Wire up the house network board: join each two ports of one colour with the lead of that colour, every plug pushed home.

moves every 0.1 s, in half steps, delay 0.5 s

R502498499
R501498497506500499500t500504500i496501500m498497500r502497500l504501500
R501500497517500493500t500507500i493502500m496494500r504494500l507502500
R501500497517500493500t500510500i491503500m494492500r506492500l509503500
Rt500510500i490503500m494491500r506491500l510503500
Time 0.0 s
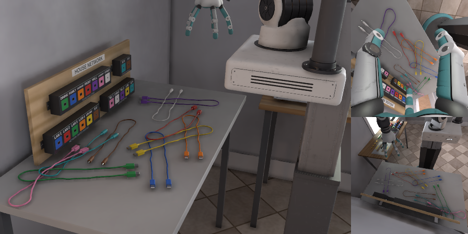C526 R529587625500600500464500407158t500410647i585472647m553573647r447573647l415472647e560464549

R502498499t500509500i490504500m494491500r506491500l510504500
Rt500507500i490504500m494491500r506491500l510504500
Rt500505500i490504500m493491500r507491500l510504500
Rt500505500i490503500m493491500r507491500l510503500
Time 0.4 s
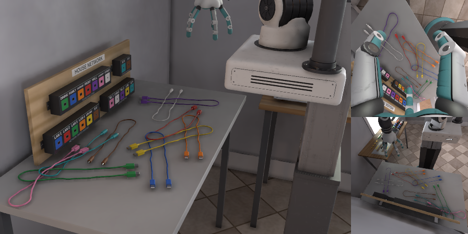C526 R529587625504600508464509407150t500417647i579474647m549567647r451567647l421474647e561463546

Rt500506500i489503500m493491500r507491500l511503500
R503498498t500507500i489503500m493491500r507491500l511503500
Rt500508500i489503500m493491500r507491500l511503500
Rt500509500i489504500m493491500r507491500l511504500
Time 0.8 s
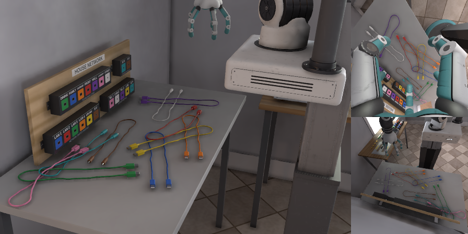C526 R529587625504600509464510407126t500427647i567479647m541556647r459556647l433479647e561463546

Rt500509500i489504500m493490500r507490500l511504500
Rt500509500i489504500m493490500r507490500l511504500
Rt500509500i489504500m493490500r507490500l511504500
R499506498t500510500i488504500m493490500r507490500l512504500e499506498
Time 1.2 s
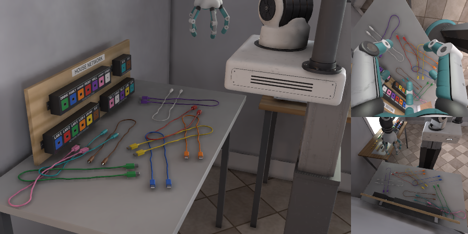C526 R529587625504600509464510407103t500435647i555482647m533546647r467546647l445482647e561463545

R499518498t500511500i488504500m493490500r507490500l512504500e499520498
R502532499t500511500i488504500m493490500r507490500l512504500e501534497
R502542499t500511499i488504499m493490499r507490499l512504499e500542500
R502550499t500511499i494502499m496495499r504495499l506502499e497544504
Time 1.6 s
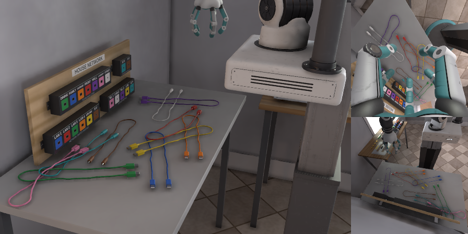C526 R529587625504600509464510407078t500446647i542486647m525535647r475535647l458486647e561463545

R502550499t500511500i494502500m496495500r504495500l506502500e497544504
R502546499t500512500i496501500m498497500r502497500l504501500e499544503
R502542499t500511500e500542500
R502540499t500509496i485505493m491487493r509487493l515505493e500540500
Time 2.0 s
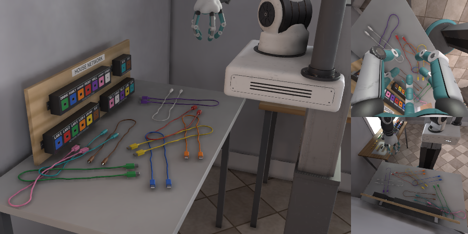C526 R529594625504600509464510407051t500459647i529491647m517524647r483524647l471491647e561470546

R502538499t500520489i470510481m482475481r518475481l530509481e500540500
R502538499t500501501i501499501m501501501r499501501l499499501e501540497
R500538500t500501501i500500501m500500501r500500501l500500501e501542497
R502540499t500501501i500502501m499499500r501499500l499502501e499542498
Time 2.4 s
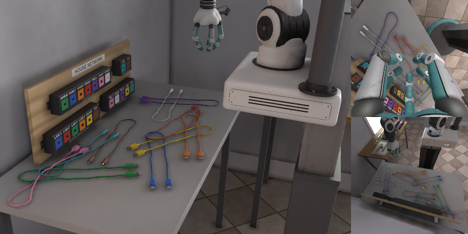C526 R529604625504600509464510407034t500473647i523493647m514519647r486519647l477493647e560479546

R502540499t500496502i509498503m505507503r495507503l491498503e500540500
R502538499i510497504l491497504e501540497
R500528500e502540492
R500514500t500498501l495499502e502526492
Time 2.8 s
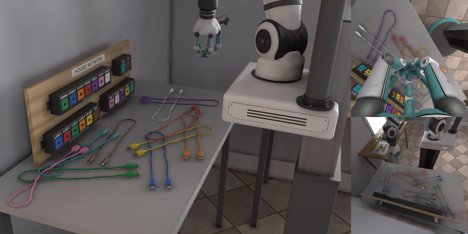C526 R529613625504600509464510407017t500481644i513495643m509512643r491512643l487495643e560488546

hold
hold
hold
hold
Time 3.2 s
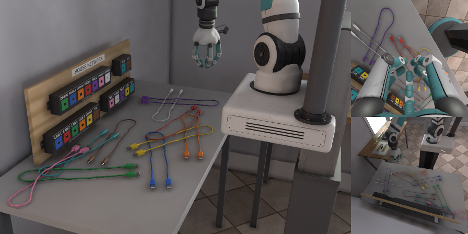C526 R529621625504600509464510407028t500477646i520493646m513517646r487517646l480493646e561497546

hold
B500498500
B499492500
B497484500
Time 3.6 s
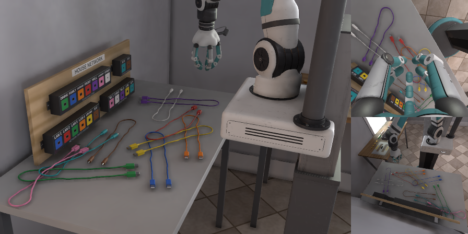C526 R529622625504600509464510407030t500477646i522493647m514518646r486518646l478493646e561498545

R504500503500500500500 B495475501
B494467501
B493460501
B493454500
B492449501
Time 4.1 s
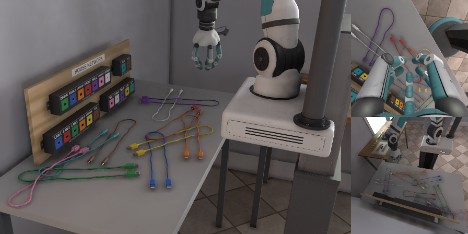C526 R530622627504600509464510407030t500477646i522493647m514518646r486518646l478493646e562498548

B491445501
B490442501
B490441501
B490440501
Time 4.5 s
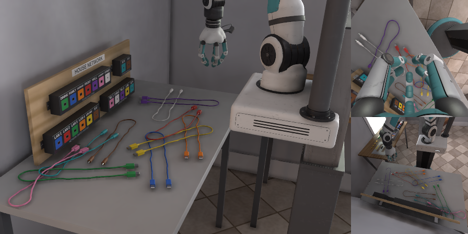C526 R539622642504600509464510407030t500477646i522493647m514518646r486518646l478493646e571498563

B490441501
B490442501
B491445501
B491450501
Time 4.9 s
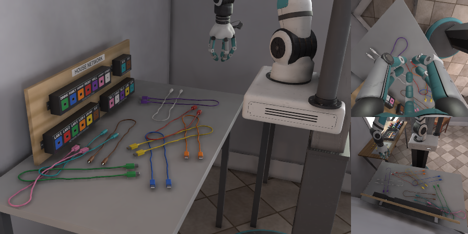C526 R552622664504600509465510407030t500477646i522493647m514518646r486518646l478493646e584498584

B492456501
B493462501
B495468501
B496476500
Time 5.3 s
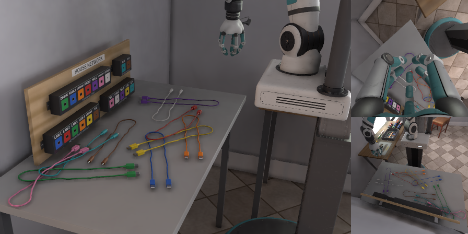C526 R565622686504600509465510407030t500477646i522493647m514518646r486518646l478493646e597498606

B498485500
B499493500
hold
hold
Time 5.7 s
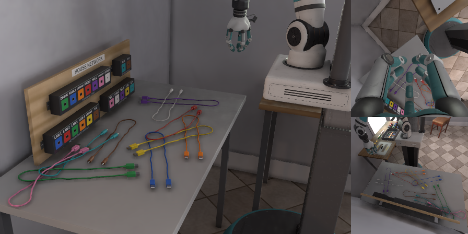C526 R573622701504600509465510407030t500477646i522493647m514518646r486518646l478493646e606498621

B500499500
B499496500
B499495500
B499495500
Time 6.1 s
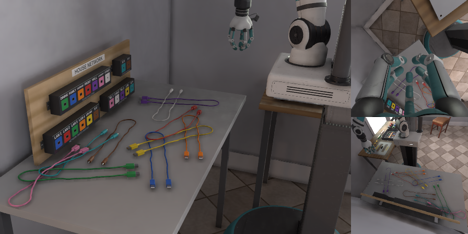C526 R575622704504600509465510407030t500477646i522493647m514518646r486518646l478493646e608498625

B499494500
B499494500
B499493500
B499492500
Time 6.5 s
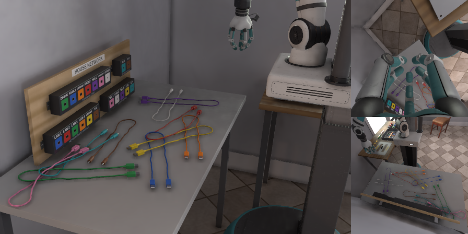C526 R576622705504600509465510407030t500477646i522493647m514518646r486518646l478493646e609498626

B499491501
B498491501
B498491500
B498491500
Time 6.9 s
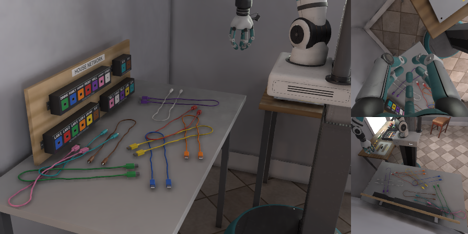C526 R577622707504600509465510407030t500477646i522493647m514518646r486518646l478493646e610498628

B498490500
B498490500
B499489500
B499489500
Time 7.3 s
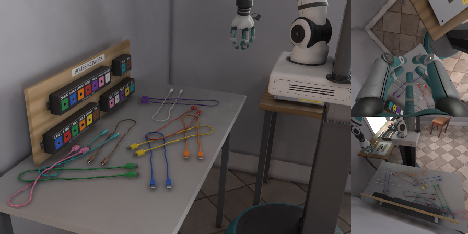C526 R579622711504600509465510407030t500477646i522493647m514518646r486518646l478493646e612498632

B498489500
B498490500
B498490501
B498490501
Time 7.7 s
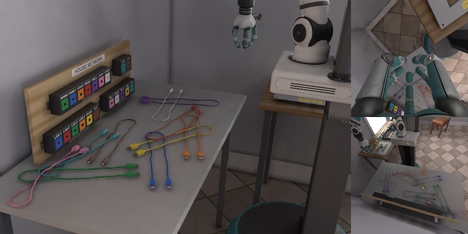C526 R581622715504600509465510407030t500477646i522493647m514518646r486518646l478493646e614498636

B498490500
B499491500
B499491500
B499491500
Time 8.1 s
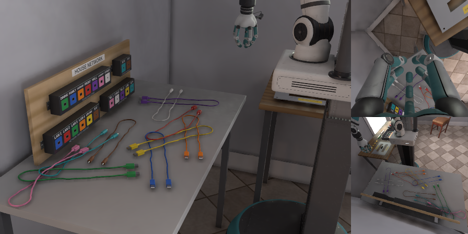C526 R584622719504600509465510407030t500477646i522493647m514518646r486518646l478493646e616498640

B498492500
B498493500
B499494500
B499494500
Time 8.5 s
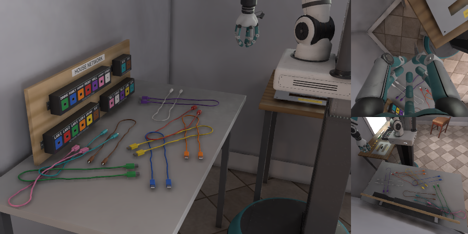C526 R585622722504600509465510407030t500477646i522493647m514518646r486518646l478493646e619498643

B499495500
B499496500
B500497500
hold
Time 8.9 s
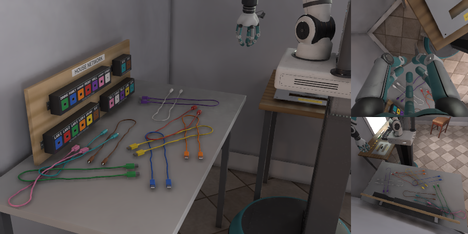C526 R587622725504600509465510407030t500477646i522493647m514518646r486518646l478493646e620498646

B500499500
hold
hold
hold
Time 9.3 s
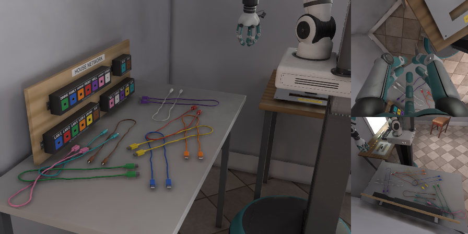C526 R588622727504600509465510407030t500477646i522493647m514518646r486518646l478493646e621498648

hold
hold
hold
hold
hold
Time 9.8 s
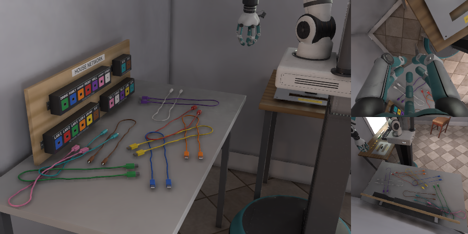C526 R588622727504600509465510407030t500477646i522493647m514518646r486518646l478493646e621498648

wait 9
R470512491
R436528483502498499500
R410538479503496498500
R400542476504496500500
R394544474504496500500
R396544473503496501500
R396544473503496501500
R396544473503496501500
